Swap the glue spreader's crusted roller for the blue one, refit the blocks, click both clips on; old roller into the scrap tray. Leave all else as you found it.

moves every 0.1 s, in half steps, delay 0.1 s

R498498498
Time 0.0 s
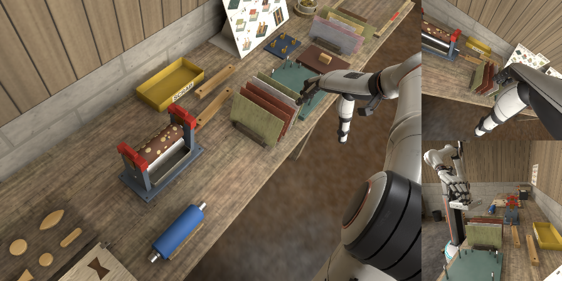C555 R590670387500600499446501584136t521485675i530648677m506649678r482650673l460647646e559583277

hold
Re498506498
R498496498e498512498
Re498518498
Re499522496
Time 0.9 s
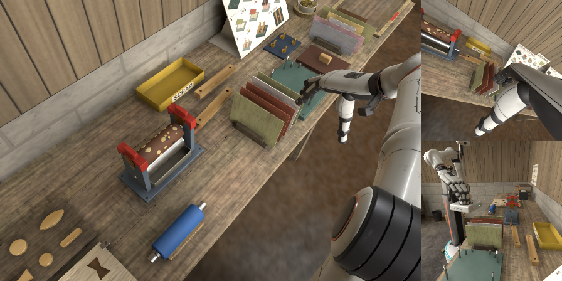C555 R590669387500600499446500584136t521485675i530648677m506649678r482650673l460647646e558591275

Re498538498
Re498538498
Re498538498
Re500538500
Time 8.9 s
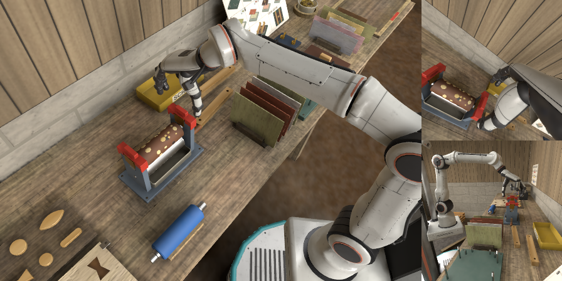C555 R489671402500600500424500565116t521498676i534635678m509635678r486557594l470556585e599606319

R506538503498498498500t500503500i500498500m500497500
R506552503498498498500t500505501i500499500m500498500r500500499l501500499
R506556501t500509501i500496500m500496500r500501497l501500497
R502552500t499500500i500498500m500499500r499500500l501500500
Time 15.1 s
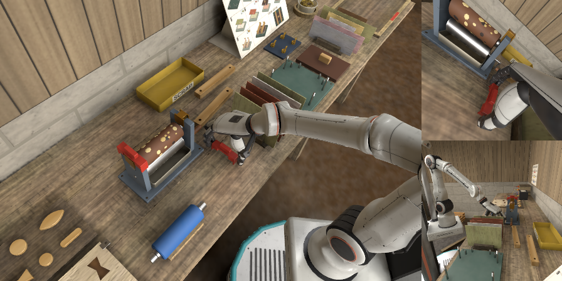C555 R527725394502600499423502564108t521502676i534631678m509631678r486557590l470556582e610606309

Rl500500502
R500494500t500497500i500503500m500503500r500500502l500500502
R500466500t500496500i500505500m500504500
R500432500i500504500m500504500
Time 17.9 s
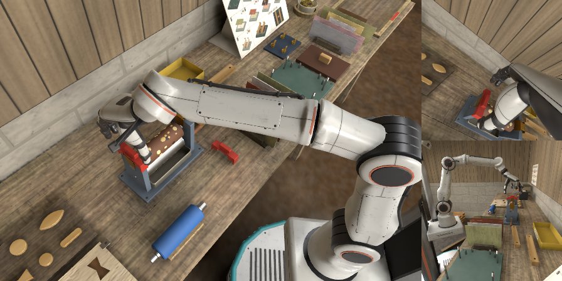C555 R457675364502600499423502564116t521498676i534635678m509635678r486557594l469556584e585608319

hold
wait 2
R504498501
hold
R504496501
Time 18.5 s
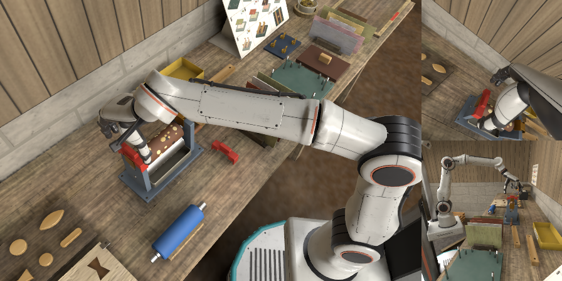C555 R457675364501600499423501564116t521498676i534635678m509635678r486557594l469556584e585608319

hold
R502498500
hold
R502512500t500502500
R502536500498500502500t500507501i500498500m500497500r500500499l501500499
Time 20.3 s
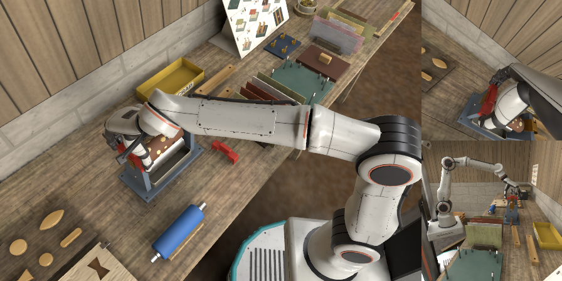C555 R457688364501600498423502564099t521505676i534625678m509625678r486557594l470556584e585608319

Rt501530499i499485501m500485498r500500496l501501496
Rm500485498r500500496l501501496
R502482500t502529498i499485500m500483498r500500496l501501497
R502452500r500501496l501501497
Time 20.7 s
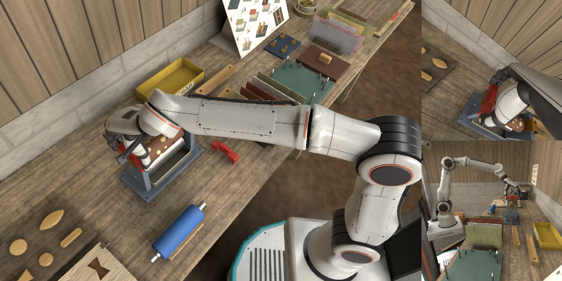C555 R457688364501600498423502564093t521510677i534623678m509624678r486557588l470557579e585608319

R502420498r500501496l500501497
R502400498r500501496l500501497
R502392498
R501388496t501530497r500501497l500501497
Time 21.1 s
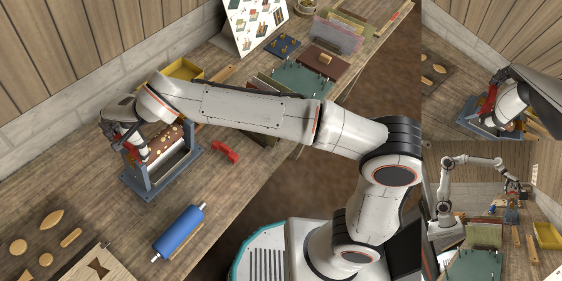C555 R457670364500600498423501564093t522509677i534623678m509623678r486558583l470558575e586608319

R497390492
R496390487r499502498
R492394481
R488400472
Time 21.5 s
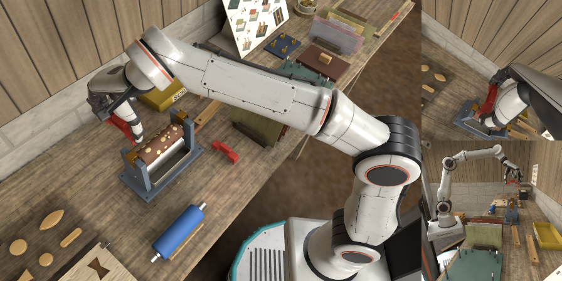C555 R456646361500600498423501564093t521509677i534623678m509623678r486560580l469559573e580610320

R483428463i499485499r500502499
R479470457
R477520457
R479562457
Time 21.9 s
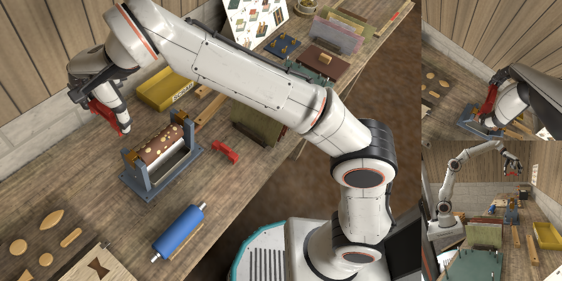C555 R452634353500600498423501564093t521509677i534623678m509623678r486561580l469559572e573612319

R481590461
R484600468
R488606472
R491606479
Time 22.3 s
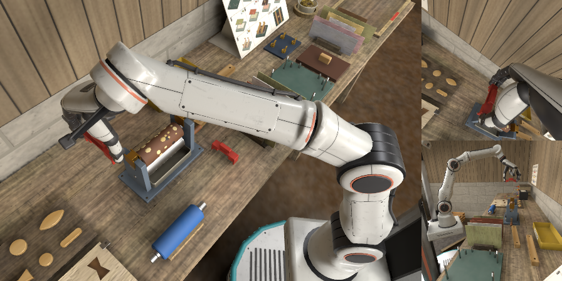C555 R447654345501600498423502564093t521508677i534623678m509623678r486561580l469559572e577611316

R494606483
R496608485
R496608487
R495610489
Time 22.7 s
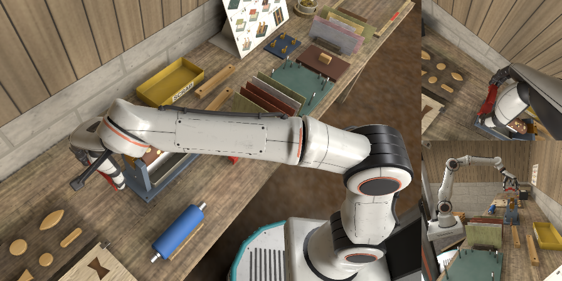C555 R446678341501600498423502564093t521508677i534623678m509623678r486561580l469559572e577611316

R497608492
R499608494
R501604496
R500602498
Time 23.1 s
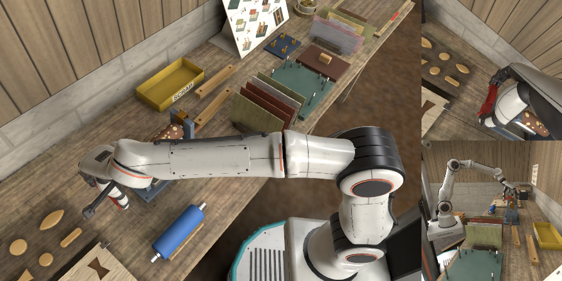C555 R445702339501600498423502564093t521508677i534623678m509623678r486561580l469559572e573612316

R500586500
R502564500
R504536503
R504514501
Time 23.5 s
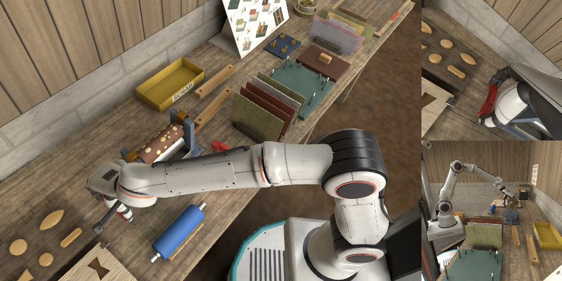C555 R444718339501600498423502564093t521508677i534623678m509623678r486561580l469559572e569614316

hold
R502498500500502500500
hold
hold
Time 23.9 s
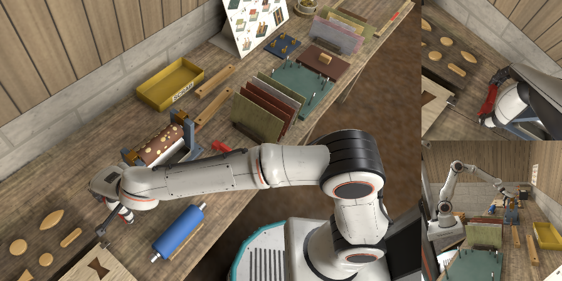C555 R445720339501600498424502565093t521508677i534623678m509623678r486561580l469559572e568614316

R500508502
R500520502t501523499i499489500m499488499
R502520502t500508500i500496500m500496500
R502510500t500499500i500501500m500501500
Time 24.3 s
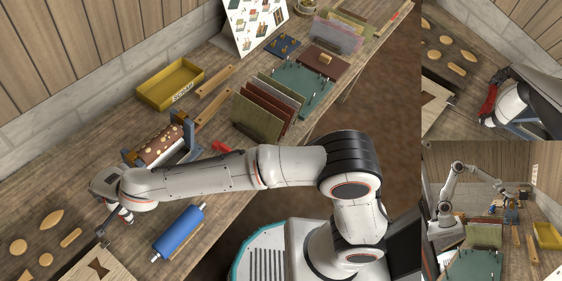C555 R444723339501600498424502565094t521508677i534623678m509623678r486561580l469559572e567615316

R502504500t500499500i500501500m500501500
Rt500499500i500502500m500501500
Rt500498500i500503500m500502500
Rt500495500i500506500m500506500r500499502l500499502
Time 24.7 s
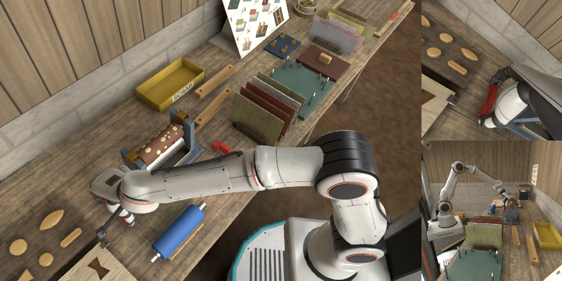C555 R444724339501600498424502565099t521505677i534625678m509626678r486561580l469559572e566615316

Rr500500505l500499504
Rt500498500r500497508l500498504
Rr500499504l502496505
Rr500496506l501498505
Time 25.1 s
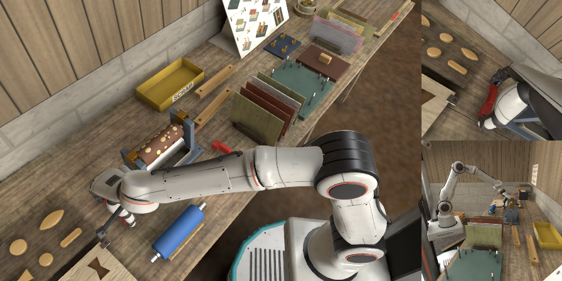C555 R444725339501600498424502565107t521502677i534630678m509631678r486559587l469556578e566615316

Rr500497505l501499504
Rr500498504
R502492500r500500503l501500503
R502464500r500501502
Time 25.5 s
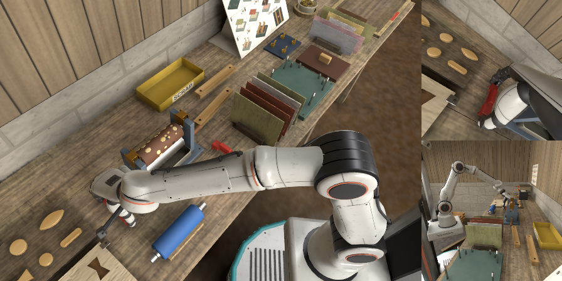C555 R444724339501600498424502565107t521502677i534630678m509631678r486556592l470555582e566615316

R502430500
R504404503500498502500l500500501
R503394504500494500500t500503500i500497500m500497500
R505390507500486498500t500509500i500492500m500492500
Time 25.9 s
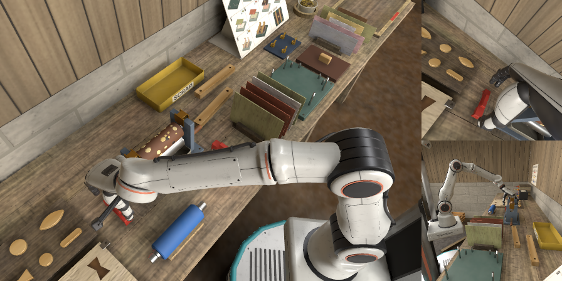C555 R444706339500600498423501563106t521502677i534629678m509630678r486557594l470555584e573612316

R509392509500480500500t500512500i500488500m500488500
R510398515500472500500t500512500i500488500m500488500
R512408520500466500500t500511500i500488500m500488500
R512428520498464500500t500510500i500488500m500488500
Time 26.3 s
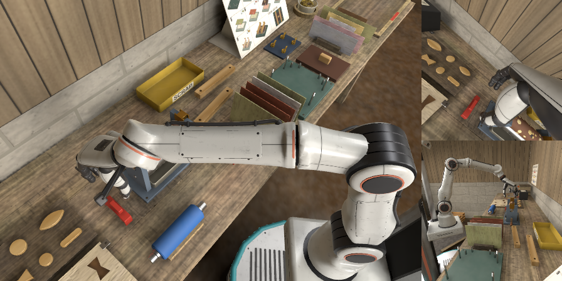C555 R446684342500600499411501546076t522517677i534614678m509615678r486557594l470555584e580610317

R513442522498462500500t500510500i500488500m500488500
R513456522500462500500t500509500i500495500m500494500
R513466522500462502500t500509500i500495500m500494500
R513476522498464502500t500501500i499497500m500497500
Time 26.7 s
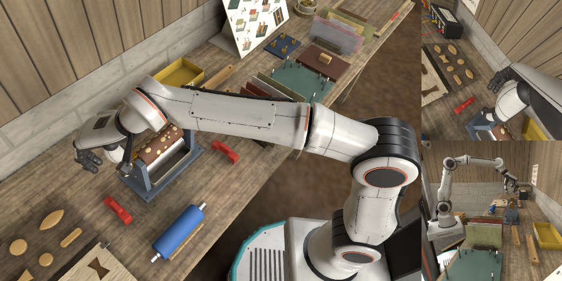C555 R448674347501600499402501519052t522529677i534603678m509603678r486557594l470555584e582609319

R513482522498464500500t501509498i499491499m500492498r500501497l500501498
R513488522498462500500t500502500i500499500m500499500r499500500l500501500
R513490522500462500500t500507499i500497499m500497499r500500499l500500499
R511496522500464500500t499498501i500503501m500502501r500500502l501500501
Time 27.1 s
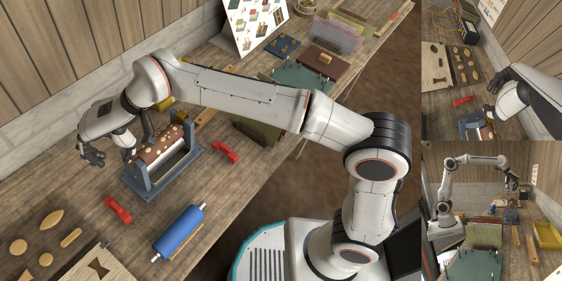C555 R451671351501600500401501490042t522535676i533598678m509598677r486557593l469556584e580610323

R512500520498464500500i500502500
R514504520498464500500
R514504520498464500500m500501500
R513508522498464500500
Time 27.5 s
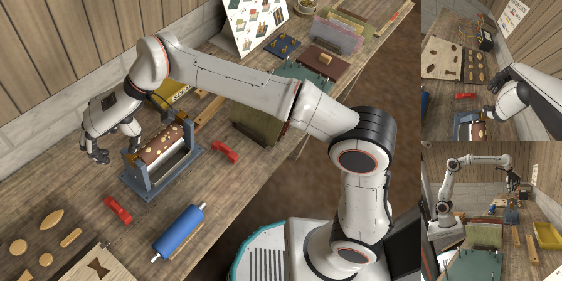C555 R453671356500600499407500462046t521533677i533600678m509600678r486557594l470556584e575613328

R513512522498462498500
R513516522498462498500
R511520522500464498500
R512524518500466498500
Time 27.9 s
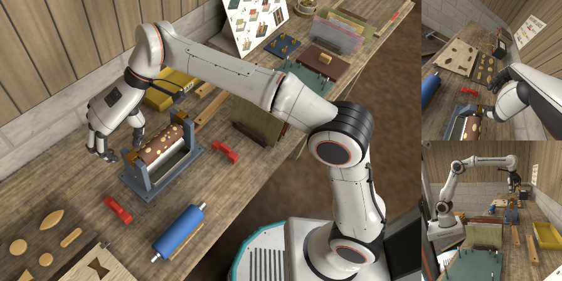C555 R455674360500600499422500437046t521533677i533600678m509600678r486557594l470556584e568617335

R512526518498468498500
R510526513498476498500
R507524509498486498500
R504514503500494498500
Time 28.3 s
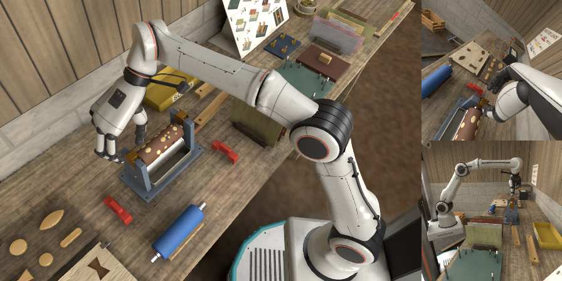C555 R457679363500600499435499424046t521533677i533600678m509600678r486557594l470556584e563621339

hold
R502498498
hold
hold
R504516503500500498500t500504500i500496500m500496500
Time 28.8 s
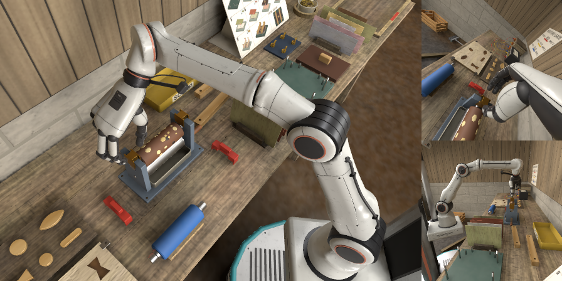C555 R457680363501600499436500424046t521533677i533600678m509600678r486557594l470556584e563622340

R505532505t501508499i500498500m500497499r500500499
R504538503500500498500t500502500m500498500r500499500
R502532500t500502500i500499500m500499500r500500499
R502522498t500509498i500495499m500495499r500500497l500500498
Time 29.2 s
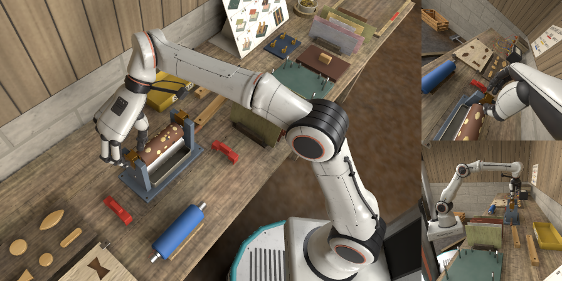C555 R458688364503600499436501423039t522537677i533597678m509597678r486557594l470556584e562622340

R502512500t500504500i500496500m500496500r500500501l500500501
R502504500t500502501i500497501m500496501r500500501l500500501
Rt499500501i500498501m500497501
Rt500503500i500496500m500495500
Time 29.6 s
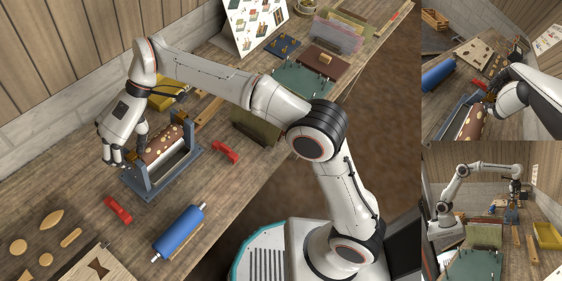C555 R458690364502600499436501423029t521542677i533593678m509592678r486557594l470556585e562622340

Rt500505500i500494500m500494500
Rm500500499
Rt500506498i500497499m500496498r500500499l500500499
Rt502517494i499493497m499491496r500500496l500500496
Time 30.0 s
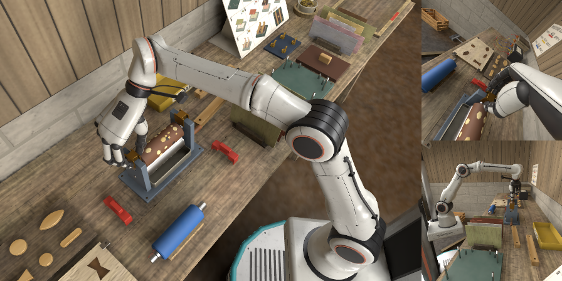C555 R458690364502600499436501423024t521545677i534590679m509590678r486557593l470556584e562622340

Rt503526490i498487495m499486494r500500496l501501496
Rt503526491r500500496l501501496
Rt503526491i498486495m499486494r500500496l501501497
R502496498i498487496r500500496l501501497
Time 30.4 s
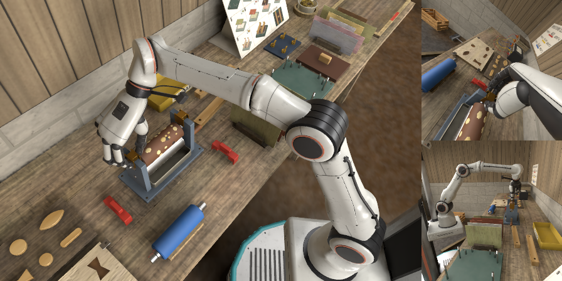C555 R458690364502600499436501423021t522546676i534589678m509589677r486557588l470557579e562622340

Rr500501496l500501497
Rm500486495r500501496l500501497
R502494498
Rr499501497l500501497
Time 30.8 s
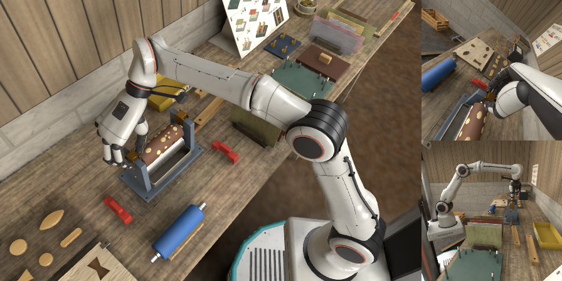C555 R458690364502600499436501423021t522546676i534589678m509589678r486558583l470558575e562622340

hold
Rr499502498l500501498
hold
R502484498r500502498
R502460498
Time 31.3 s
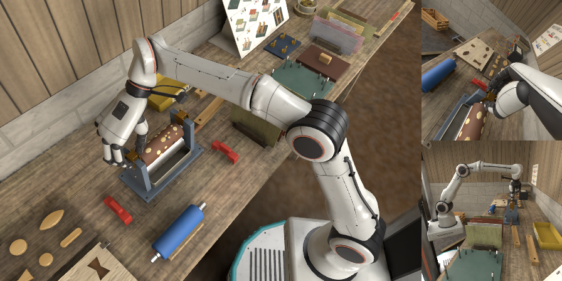C555 R458689364502600499436501423021t522546676i534589678m509589678r486560580l469560573e562622340

R504442499
R504432499
R516444498
R535468496
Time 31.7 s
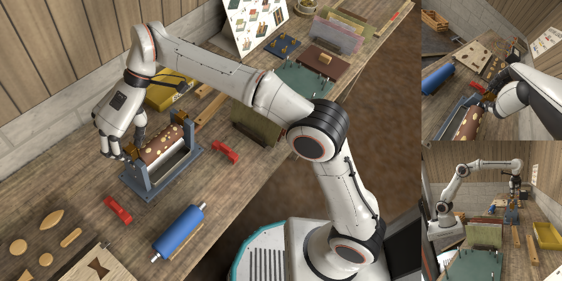C555 R458677364502600499436500423021t522546676i534589678m509589678r486560579l469560572e563621340

R555498495
R572524491
R580544492
R579556494
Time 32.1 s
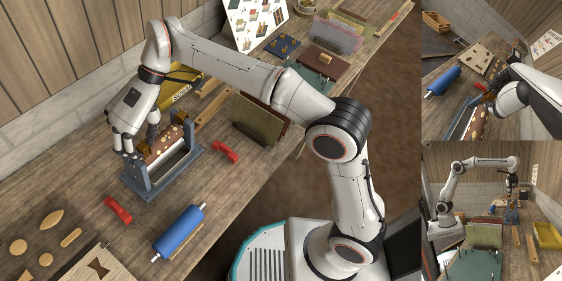C555 R471679363502600499436500424021t522546676i534589678m509589678r486560579l469560572e576614334

R573564493
R567570495
R561574494
R555580495
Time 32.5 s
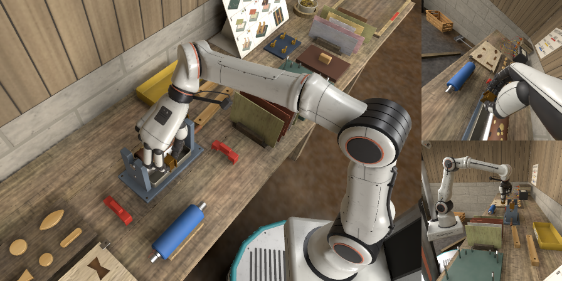C555 R487694362502600499435500424021t522546676i534589678m509589678r486560579l469560572e585610329

R545580496
R534578498
R520564499
R510546499
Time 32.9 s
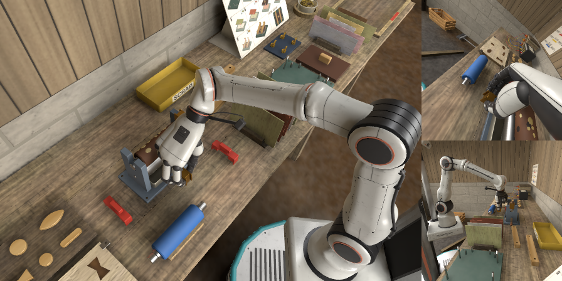C555 R495712361502600499436500424021t522546676i534589678m509589678r486560579l469560572e586610330

R504524499
R502508498
hold
hold
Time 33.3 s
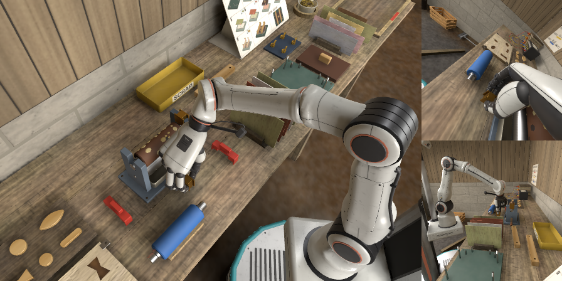C555 R496718361502600499436501423021t522546676i534589678m509589678r486560579l469560572e585610331

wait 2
R500498500
hold
R502498500
R502498500
hold
R502500500
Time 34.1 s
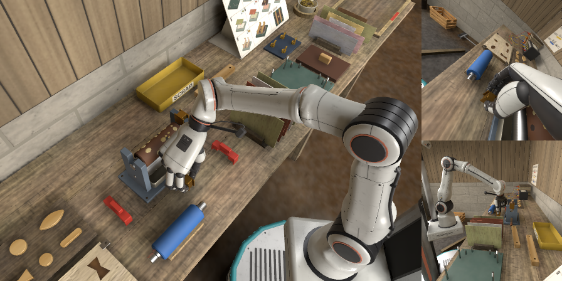C555 R496718361502600499436501423021t522546676i534589678m509589678r486560579l469560572e585610331

R500508502498498500500
R500520502498496498500t501520494i498490497m499490496
R500520502t500507498i499497499m500496499
R502512500t500499500i500501500m500501500
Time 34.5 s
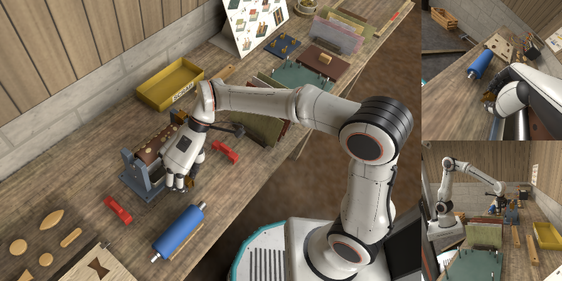C555 R496721361504600498437501422022t522546676i534589678m509589678r486560579l469560572e582611333

R502502498t500499500i500501500m500501500
Rt500499500i500502500m500502500
Rt500498500i500502500m500502500
Rt500495500i500505500m500505500r500499502l500499502
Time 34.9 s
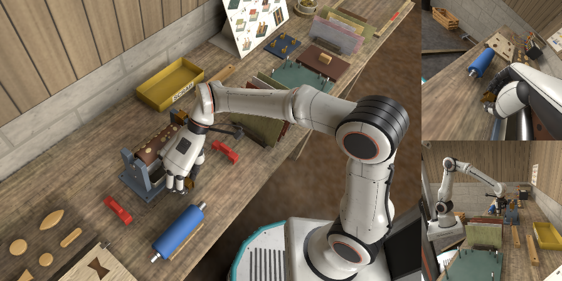C555 R496722361503600498437501422027t522543676i534591678m509591678r486560579l469560572e582611333

Rt500494500i500503500r500496504l500500504
Rt500496500i500502500r500498508l501497507
Rr500499506l501499504
Rr500500504l501498506
